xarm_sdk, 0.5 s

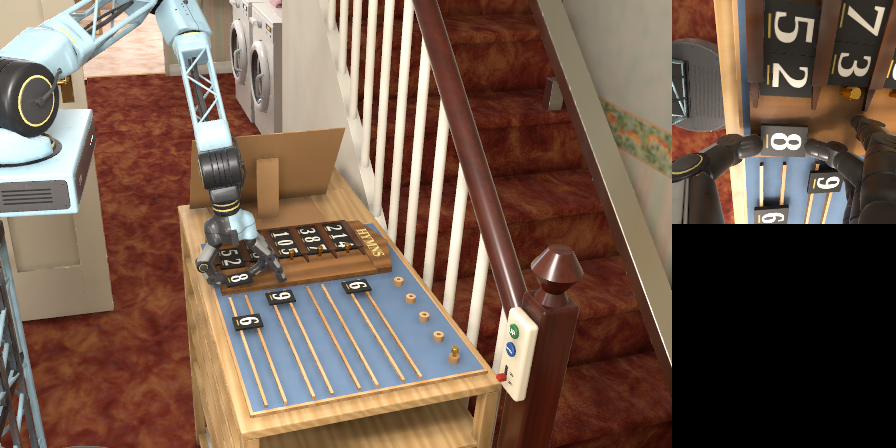R 466 94 35, 11 2 -99, 99 13 11, 49, tips 0 -38 160, 30 94 176, 0 35 161, -30 95 177. Camera 387 -1372 936, 18 87 -46, 98 -19 3
arm.set_servo_cartesian([466.4, 94.1, 34.9, 173.6, -0.1, 97.4])
arm.set_gripper_position(275)
arm.move_thumb(0.0, -37.6, 160.0)
arm.move_index(30.3, 94.4, 175.9)
arm.move_middle(0.0, 34.9, 161.3)
arm.move_ring(-30.3, 94.6, 176.6)

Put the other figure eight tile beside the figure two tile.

arm.set_servo_cartesian([466.4, 94.3, 36.8, 173.5, -0.1, 97.4])
arm.set_gripper_position(315)
arm.move_thumb(0.0, -41.3, 165.3)
arm.move_index(30.3, 108.4, 168.9)
arm.move_middle(0.0, 39.0, 167.0)
arm.move_ring(-30.3, 108.6, 169.1)
